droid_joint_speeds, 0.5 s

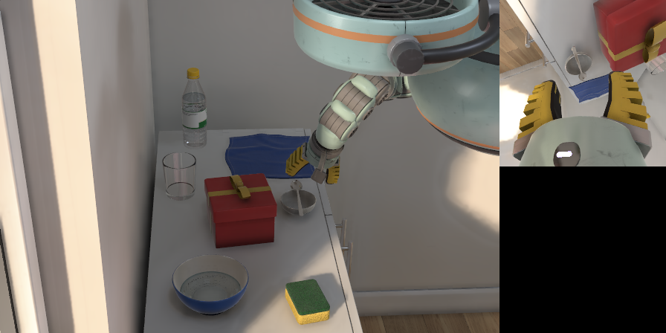R joints -101 -1 36 35 -130 39 -36, 299 278 164, 42 20 -89, 3 97 24, 61. Torso joints 754. Camera -1223 508 1084, 86 -6 -51, -6 -100 1

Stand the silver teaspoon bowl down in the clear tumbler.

[0.00, 0.00, 0.00, 0.00, 0.00, 0.00, 0.00, 0.31, -0.091]
